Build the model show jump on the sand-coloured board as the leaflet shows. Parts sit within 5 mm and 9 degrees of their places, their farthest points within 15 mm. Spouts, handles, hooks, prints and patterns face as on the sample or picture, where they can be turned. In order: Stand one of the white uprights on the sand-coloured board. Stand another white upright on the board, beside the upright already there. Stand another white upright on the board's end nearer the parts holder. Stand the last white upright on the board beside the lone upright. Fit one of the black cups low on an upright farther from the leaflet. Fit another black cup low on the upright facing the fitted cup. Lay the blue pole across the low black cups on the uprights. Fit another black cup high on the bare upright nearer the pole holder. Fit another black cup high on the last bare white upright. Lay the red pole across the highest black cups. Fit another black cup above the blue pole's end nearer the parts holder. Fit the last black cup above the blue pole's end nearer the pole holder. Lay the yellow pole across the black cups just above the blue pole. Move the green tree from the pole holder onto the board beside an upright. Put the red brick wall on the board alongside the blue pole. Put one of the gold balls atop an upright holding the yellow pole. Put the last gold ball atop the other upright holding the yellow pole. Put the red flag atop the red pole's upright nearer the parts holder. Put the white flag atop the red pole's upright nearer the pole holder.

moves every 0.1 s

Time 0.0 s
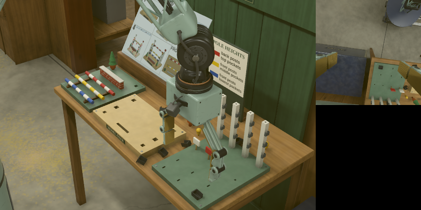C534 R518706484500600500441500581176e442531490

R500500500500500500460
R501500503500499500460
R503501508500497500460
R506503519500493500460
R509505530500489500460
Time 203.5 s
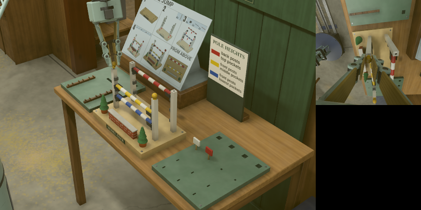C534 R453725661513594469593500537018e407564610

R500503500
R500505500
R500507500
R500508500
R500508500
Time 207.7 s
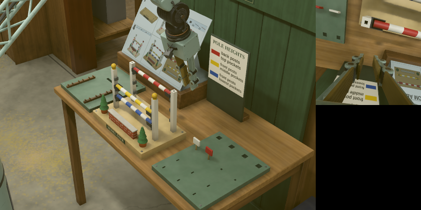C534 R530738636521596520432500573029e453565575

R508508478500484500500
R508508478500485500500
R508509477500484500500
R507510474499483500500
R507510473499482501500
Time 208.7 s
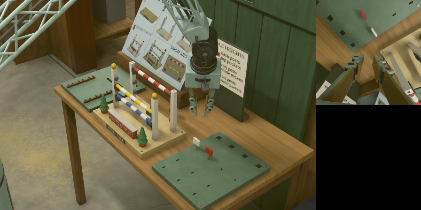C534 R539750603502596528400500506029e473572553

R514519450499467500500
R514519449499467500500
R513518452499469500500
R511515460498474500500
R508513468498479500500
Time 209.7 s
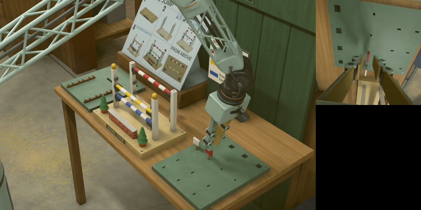C534 R547761573485596522419500441029e490586535

R500500501499500500500
hold
R500500500
R500503501
R499507502
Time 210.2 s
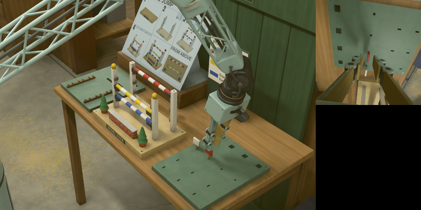C534 R546762573484597521419500441029e490586536

R498513503
R496519504
R496519505
R497516504
R499510502
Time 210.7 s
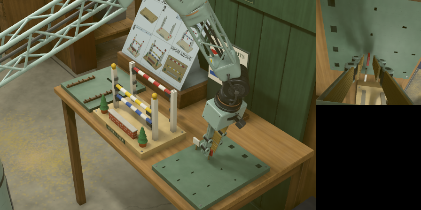C534 R545771575484597521419499441029e493592538

R499508501
R499505501
hold
hold
R500500500500500500471
hold
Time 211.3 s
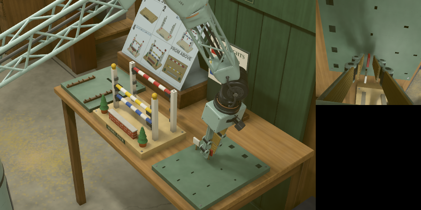C534 R545772576484597521419500441029e493594539

hold
hold
hold
hold
hold
hold
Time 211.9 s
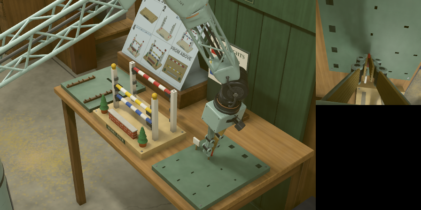C534 R545773576484597521419500441005e494594539

R500494500
R500487500
R500480500
R498476502
R491469510
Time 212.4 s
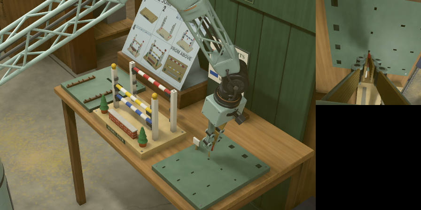C534 R544765576485597521419500441005e490588538

R485464520
R480461527
R477461529
R477461530
R477461530
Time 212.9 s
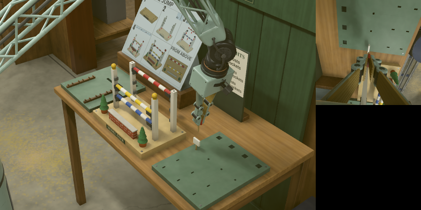C534 R534744590486597520419501442005e476570545

R477461530
R477460529
R477460530
R476461530
R478463529
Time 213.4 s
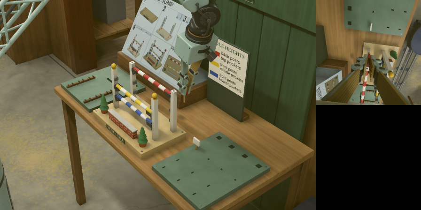C534 R521722606486597520419500441005e459556551

R480467526
R485479520
R490493514
R495506508
R498511503
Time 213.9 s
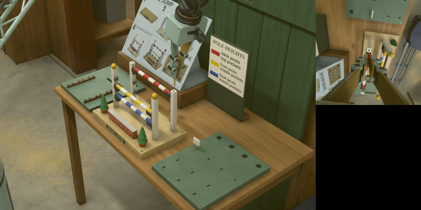C534 R514713616485597520419499441005e452551555

R500508500
R501503499
hold
hold
R499503501500499500500
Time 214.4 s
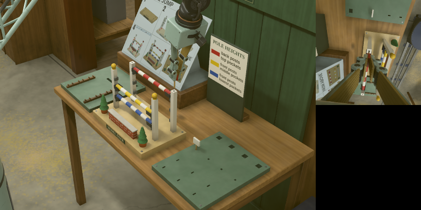C534 R514715616484597521419500441005e453552555

R499506501
R499508501
R500507500
R500506500500500500500
R500505500
